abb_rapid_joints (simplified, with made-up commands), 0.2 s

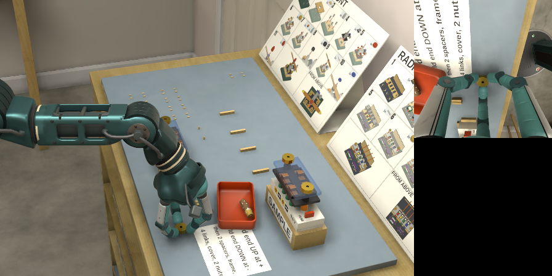R joints 43 13 78 -10 -52 -165, 394 -312 872, 0 0 -100, -57 82 0, 19, tips 0 -18 152, 15 9 151, -15 8 151. Torso joints 824. Base. Camera -174 -954 1737, 56 57 -61, 72 -69 2
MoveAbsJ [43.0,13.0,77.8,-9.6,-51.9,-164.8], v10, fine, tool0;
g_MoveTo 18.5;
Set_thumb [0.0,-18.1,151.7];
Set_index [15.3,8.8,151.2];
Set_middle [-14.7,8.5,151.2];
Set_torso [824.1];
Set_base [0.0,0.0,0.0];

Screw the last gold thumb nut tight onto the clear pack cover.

g_MoveTo 3.5;
Set_thumb [0.0,-11.4,148.9];
Set_index [7.1,4.1,147.4];
Set_middle [-6.7,3.9,147.5];
